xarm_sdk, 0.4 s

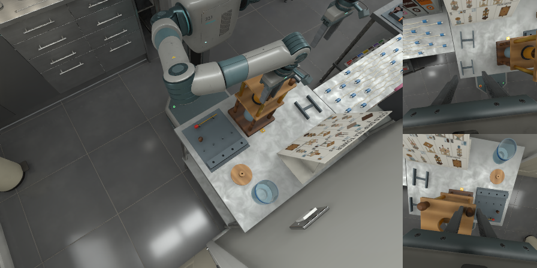R 561 -66 1146, 0 -1 -100, 0 -100 1, 40. L 472 310 1165, 0 0 -100, 0 -100 0, 73. Base. Camera 805 -566 1901, -31 23 -92, 56 83 2
right.set_servo_cartesian([561.2, -66.1, 1146.1, 179.7, -0.1, 0.1])
right.set_gripper_position(268)
left.set_servo_cartesian([472.4, 310.5, 1164.9, -180.0, 0.1, 0.1])
left.set_gripper_position(486)
base.move(0.0, 0.0, 0.0)

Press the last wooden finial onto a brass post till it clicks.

right.set_servo_cartesian([556.2, -76.9, 1195.8, 179.7, 0.0, 0.1])
right.set_gripper_position(272)
left.set_servo_cartesian([472.3, 310.5, 1164.8, -180.0, 0.1, 0.1])
